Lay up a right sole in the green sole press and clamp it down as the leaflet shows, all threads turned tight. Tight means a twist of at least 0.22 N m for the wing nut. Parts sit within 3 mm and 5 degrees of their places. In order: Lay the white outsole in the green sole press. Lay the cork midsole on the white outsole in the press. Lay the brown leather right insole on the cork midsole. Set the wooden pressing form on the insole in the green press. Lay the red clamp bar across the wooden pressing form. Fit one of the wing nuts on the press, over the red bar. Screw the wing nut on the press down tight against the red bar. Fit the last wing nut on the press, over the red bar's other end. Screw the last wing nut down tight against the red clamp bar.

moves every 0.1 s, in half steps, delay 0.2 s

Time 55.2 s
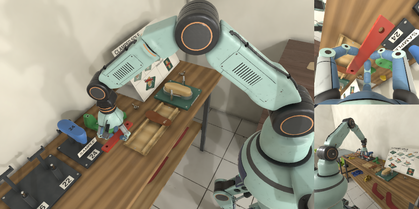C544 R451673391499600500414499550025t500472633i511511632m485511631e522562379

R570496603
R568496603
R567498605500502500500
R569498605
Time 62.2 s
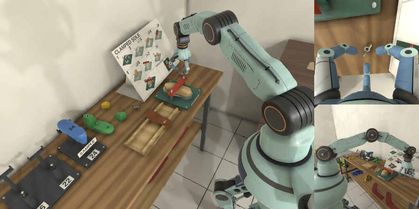C544 R523692522500600500464500593046t500469633i527516633m474516632e552597447

R499534502t500503499i498499499m502498499
R499528502t500501500i499500500m500499500
R499518502
Rt500499500
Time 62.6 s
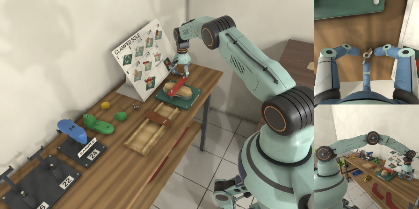C544 R523700522500600500463500593038t500473632i523514632m477513632e552602448

R500502500
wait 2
Rt500505500i496497500m505498500
hold
Ri496497500m505498500
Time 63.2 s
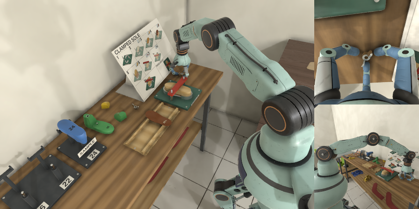C544 R523702522500600500463500593038t500473632i523514633m476513633e552604449

Rt500503500i496497500m504497500
Rt500503500i496497500m504497500
Rt500503500i496498500m504497500
Rt500503500i495498500m504498500
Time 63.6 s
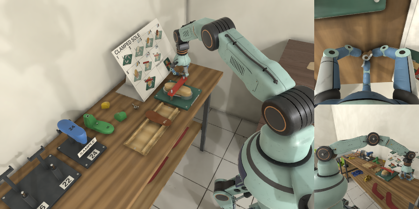C544 R523702522500600500463500593027t500478632i519511633m482511633e552604449

Rt500504500i495498500m505498500
Rt500504500i496497500m505498500
Rt500504500i496497500m504497500
Rt500500499i498499498m502499498
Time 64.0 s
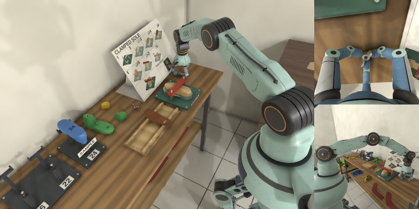C544 R523702522500600500463500593017t500482633i513508633m486508633e552604449

Rt500503497i495497496m505497496
Rt500506495i492495493m508495493
Ri491495494m508495494
hold
